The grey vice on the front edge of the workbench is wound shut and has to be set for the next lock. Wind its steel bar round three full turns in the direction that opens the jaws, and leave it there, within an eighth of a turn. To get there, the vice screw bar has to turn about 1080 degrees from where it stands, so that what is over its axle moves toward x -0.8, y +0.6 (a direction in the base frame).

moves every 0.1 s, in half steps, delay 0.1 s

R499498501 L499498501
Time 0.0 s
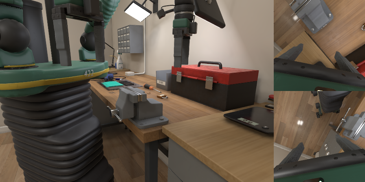C514 R468507359500600500545500589110e405408395 L542514407500600500545500589110e481429455

B495500500
B483500500
L494494505 B467500499
B455500499
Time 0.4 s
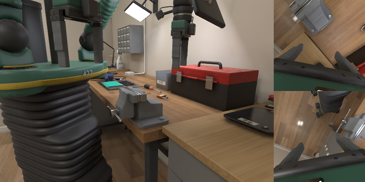C514 R463508361499600501545500589110e398408399 L537515409499600501545500589110e475429458

B448500499
B447500499
B452500500
B463500500
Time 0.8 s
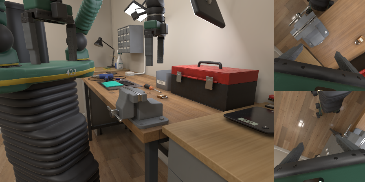C514 R442507371500600500545500589110e382408407 L516513420500600500545500589110e459429466

B479500500
hold
hold
L506502497
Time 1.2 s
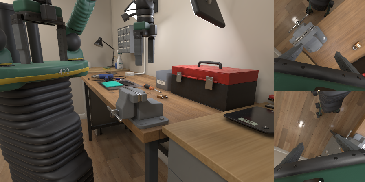C514 R436507374500600500545500589110e374409411 L510514423500600500545500589110e451430471

hold
hold
R500506506493490498460 L493494504
R513522502487480498460
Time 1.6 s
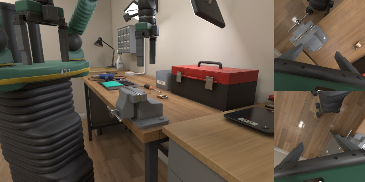C514 R436508374500600499543501590105e374408411 L510514423500600500545500589110e451429471

R528540501480466496460 L501500501
R540550499472454493460
R548558499469444487460
R555562501470436482460
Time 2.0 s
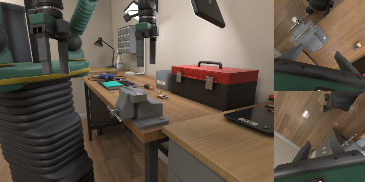C514 R444519374508598482514517598047e378409411 L511514422500600500545500589110e451429471

R561568504476434476460
R562568509484438474467
R552560515494446473500
R540554520501454472500
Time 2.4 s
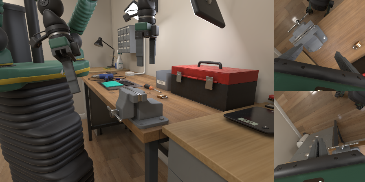C514 R456532375530593478479529593000e384411410 L510514423500600500545500589110e451429471

R533548521504462472500
R526542525511468471500
R524538532517470471500e500540378
R522534536523472466500e496556371
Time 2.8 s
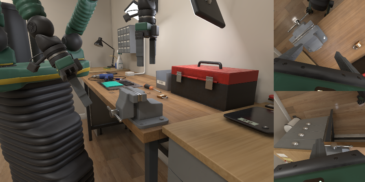C514 R463543380553585496459530586000e389417389 L510514423500600500545500589110e450429471

R520536552533474459500e485586344
R520528560545476451500
R517514563552482444500
R513500559554488440500
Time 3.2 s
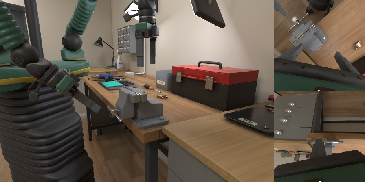C514 R467550392575560528452520586000e382441355 L511514423500600500545500589110e450429471

R505490553554496443500e429694392
R501486545551500449500e445678434
R497486541542502457500e462652464
R497488532531502466500
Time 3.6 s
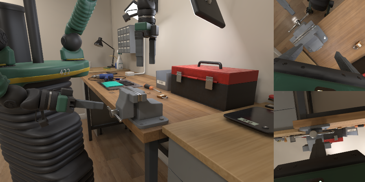C514 R468548401589516543456506590000e370477339 L510514422500600500545500589110e450429471

R496490522522502477500
R497494514515502484500
hold
R498496504
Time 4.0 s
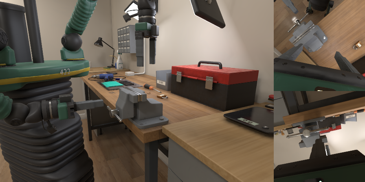C514 R468547404591500542458501591000e369488339 L510514422500600500545500589110e451429471

hold
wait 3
R498496504
hold
hold
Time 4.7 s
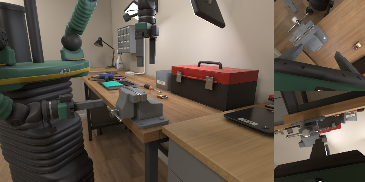C514 R468547404591500542458501591000e369489339 L510514422500600500545500589110e451429471

R501496504
R518496508501502501500
R535498512
R537502517
R531508523500500500500
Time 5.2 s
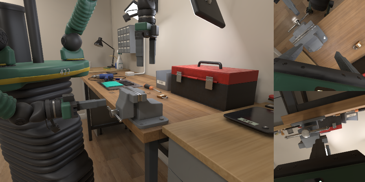C514 R471547406591500542458500591000e371491339 L510514422500600500545500589110e451429471

R517520525
R503534521
R497550514
R499562501e509548510
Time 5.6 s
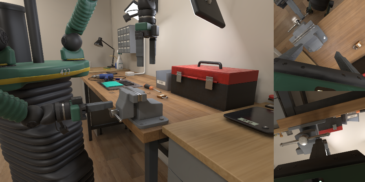C514 R476552410591499542458500591000e377499341 L510514422500600500545500589110e451429471

R507574480e514544512
R515570462e518530511
R525552442e520510507
R532522428
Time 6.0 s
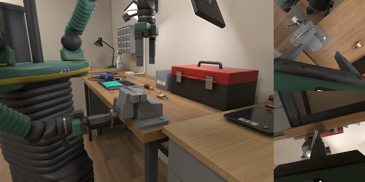C514 R478565405591498542458500591000e380506343 L510514423500600500545500589110e451429471

R532492425
R532468422
R529444433
R518422454
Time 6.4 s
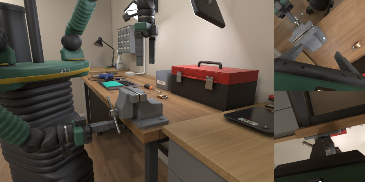C514 R483563392590500543457500590000e382497342 L510514423500600500545500589110e451430471

R499414493e479434489
R486408518e469444490
R474422545
R466448566
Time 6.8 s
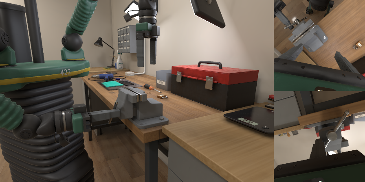C514 R484550390591502542458500591000e378487340 L511514422500600500545500589110e450429471

R464482576
R464510579
R465534575
R470556565
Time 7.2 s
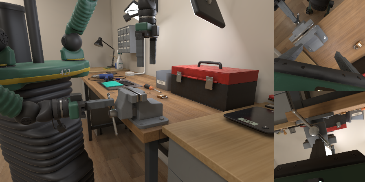C514 R478546401592501540460500592000e375488339 L511514421500600500545500589110e450429471

R484574536
R498582504e515560513
R511580474
R521572451
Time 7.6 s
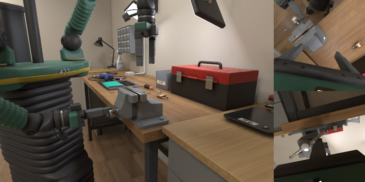C514 R475560408591498541459501591000e379504342 L510514423500600500545500589110e451429471

R529540433
R532510425
R532478425
R530456426
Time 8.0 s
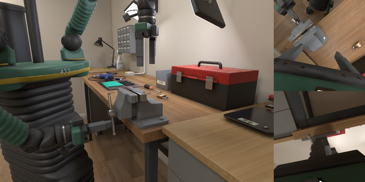C514 R479565397590499543457500590000e382500342 L510514423500600500545500589110e451429471

R524432443e486438488
R510420472
R491414508
R479416533
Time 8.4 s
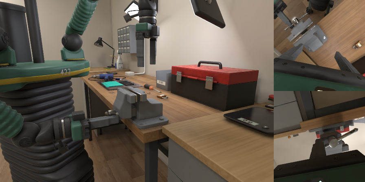C514 R483553388591501542458500591000e379487340 L511514422500600500545500589110e451429471

R467438559
R464468573
R465500578
R464526579
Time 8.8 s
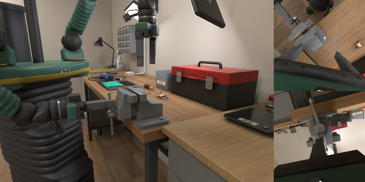C514 R478544397591501540460500591000e376483339 L510514422500600500545500589110e450429471

R470550568
R478570550e511576509
R492580515
R505586487
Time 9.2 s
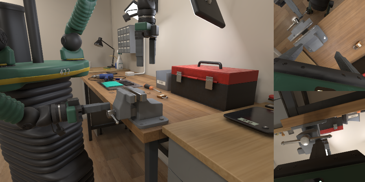C514 R473553408591499540460500591000e377496340 L510514422500600500545500589110e450429471

R516576461
R527558440
R532524428
R533494424
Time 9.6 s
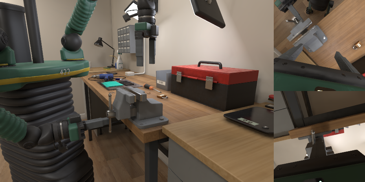C514 R476565402591498542458500591000e381503342 L510514423500600500545500589110e451430471

R532468425
R529446431
R516426455e482432489
R499418490e475440490
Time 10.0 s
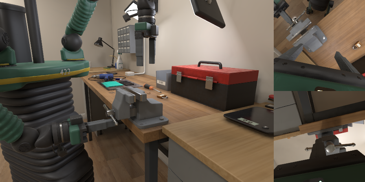C514 R482558389590501543457500590000e381490341 L511514423500600500545500589110e451430471

R485414522
R472430550
R466456569
R464486576
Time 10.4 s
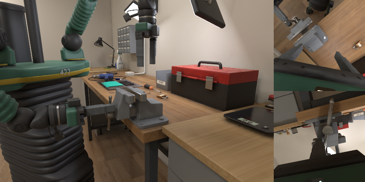C514 R478545393591501541459500591000e376481339 L510514422500600500545500589110e450429471

R465512572
R468526569
R476532554
R484532533
